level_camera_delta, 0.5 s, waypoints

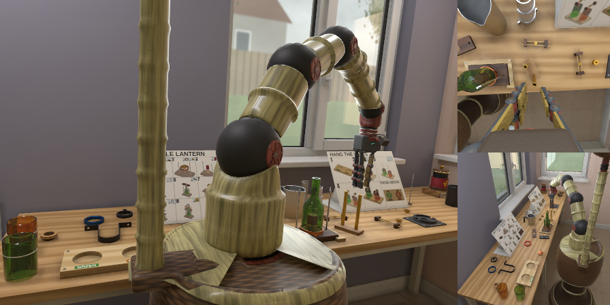R 526 278 1189, 0 100 0, 93 0 36, 30. Base. Camera 486, 1 16 99, 100 -6 0

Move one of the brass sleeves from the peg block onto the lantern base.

R501556502 B500500500
